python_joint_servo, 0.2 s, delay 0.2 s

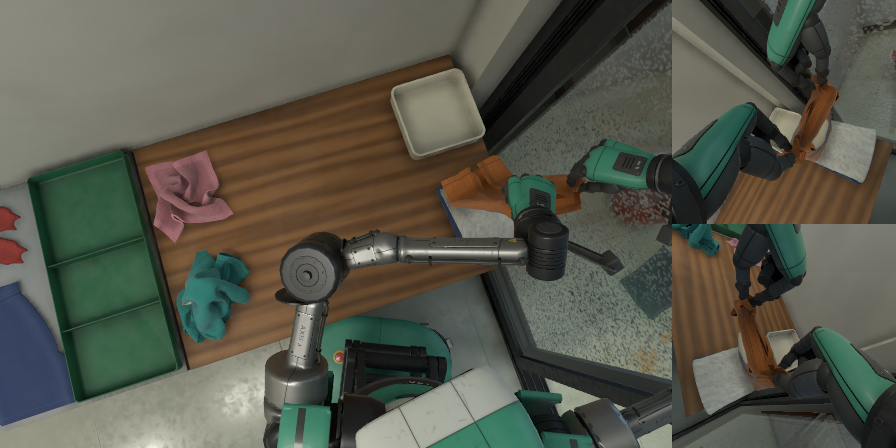R joints 125 59 -90 83 124 -83 -38, 531 -251 354, 2 1 -100, 40 92 1, 0, tips 16 39 125, 16 55 125, 7 45 63, -10 43 56, -22 42 51. L joints 122 3 -76 84 75 -93 67, 473 -141 363, 2 1 -100, -97 24 -2, 0, tips 14 -33 124, 17 -48 124, 7 -45 62, -10 -43 56, -22 -41 51. Torso joints 205. Base. Camera 279 174 1164, 16 1 -99, 10 -100 0
right.servo_j([2.189, 1.034, -1.575, 1.443, 2.166, -1.450, -0.658])
right.gripper.move(0.000)
right.move_thumb(0.016, 0.039, 0.125)
right.move_index(0.016, 0.055, 0.125)
right.move_middle(0.007, 0.045, 0.063)
right.move_ring(-0.010, 0.043, 0.056)
right.move_little(-0.022, 0.042, 0.051)
left.servo_j([2.130, 0.051, -1.334, 1.473, 1.310, -1.627, 1.168])
left.gripper.move(0.000)
left.move_thumb(0.014, -0.033, 0.124)
left.move_index(0.017, -0.048, 0.124)
left.move_middle(0.007, -0.045, 0.062)
left.move_ring(-0.010, -0.043, 0.056)
left.move_little(-0.022, -0.041, 0.051)
torso.move(0.205)
base.move(0.000, 0.000, 0.000)

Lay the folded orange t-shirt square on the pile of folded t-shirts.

right.servo_j([2.168, 1.112, -1.579, 1.541, 2.150, -1.437, -0.637])
right.move_thumb(0.017, 0.059, 0.117)
right.move_index(0.019, 0.037, 0.117)
left.servo_j([2.100, 0.044, -1.343, 1.534, 1.300, -1.631, 1.249])
left.move_thumb(0.017, -0.053, 0.117)
left.move_index(0.021, -0.028, 0.114)
left.move_middle(0.007, -0.045, 0.063)
left.move_little(-0.021, -0.041, 0.051)
